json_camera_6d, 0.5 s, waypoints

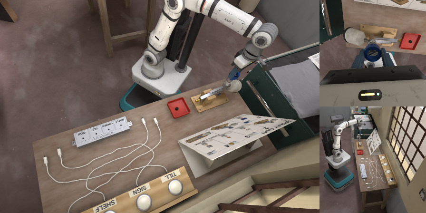R 350 -152 861, -12 45 88, -81 47 -35, 42. Base. Camera 902, 12 -44 -89
{"arm": {"position": [0.350, -0.152, 0.861], "rotation": [0.572, 0.759, -0.311, -0.811, 0.467, -0.351], "gripper": 0.042}, "base": [0.000, 0.000, 0.000]}

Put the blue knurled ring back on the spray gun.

{"arm": {"position": [0.346, -0.142, 0.887], "rotation": [0.577, 0.757, -0.306, -0.809, 0.475, -0.348], "gripper": 0.032}, "base": [0.000, 0.000, 0.000]}
